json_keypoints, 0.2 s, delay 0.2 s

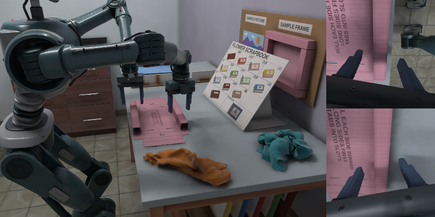R 509 -71 57, -4 1 -100, 99 16 -4, 70. L 336 56 59, 1 -2 -100, -96 29 -2, 69. Base. Camera 205 -1023 503, 22 89 -41, 97 -25 -2
{"right": {"points": [514.2, -72.4, 176.9, 465.3, -78.6, 58.7, 553.7, -64.3, 55.3]}, "left": {"points": [334.3, 57.9, 179.1, 293.3, 68.8, 58.4, 378.7, 43.1, 60.0]}, "base": [0.0, 0.0, 0.000]}

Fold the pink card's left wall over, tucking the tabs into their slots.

{"right": {"points": [474.3, -100.4, 180.5, 434.8, -127.3, 61.6, 506.8, -73.9, 59.4]}, "left": {"points": [361.0, 131.0, 183.3, 331.8, 159.3, 61.9, 395.1, 96.4, 64.8]}, "base": [-0.1, -0.1, 0.000]}
